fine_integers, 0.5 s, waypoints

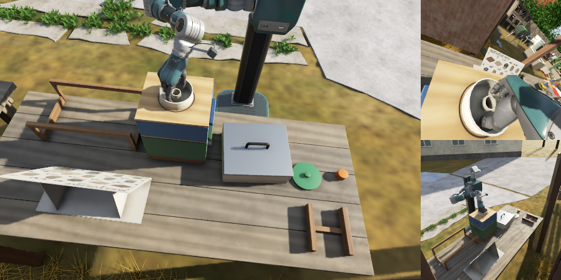R 555 -352 339, 0 -1 -100, 87 -50 0, 38, tips 14 10 124, 14 83 126, 7 44 72, -10 41 63, -22 40 56. Base. Camera 1141 -216 1052, -50 0 -87, -9 99 5
55510,-35248,33905,27155,15673,-18,3813,1447,1011,12442,1449,8267,12551,664,4381,7155,-971,4067,6301,-2182,3971,5582,0,0,0

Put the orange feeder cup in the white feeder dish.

55549,-35262,39191,27158,15674,-13,3864,1461,958,12439,1452,8294,12552,662,4393,7402,-972,4067,6535,-2168,3974,5916,10,-6,0
